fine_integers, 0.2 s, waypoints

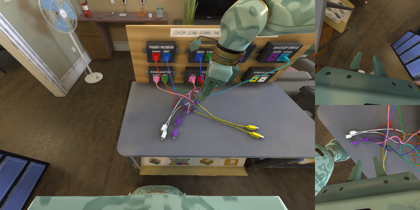R 422 -160 207, -3 10 -99, 93 -37 -7, 34. L 282 440 232, 19 7 -98, -40 91 -1, 34. Base. Head 0 51. Camera 154 0 477, 63 0 -78, 0 -100 0
42220,-15992,20678,-25171,-17036,-463,3404,28242,44008,23195,-6073,28732,481,3405,0,0,0,-8,8938

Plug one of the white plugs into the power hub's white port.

38722,-12620,18190,-27900,-9589,1991,3404,26806,45136,23264,-5338,28813,505,3405,-6,-4,0,152,8905
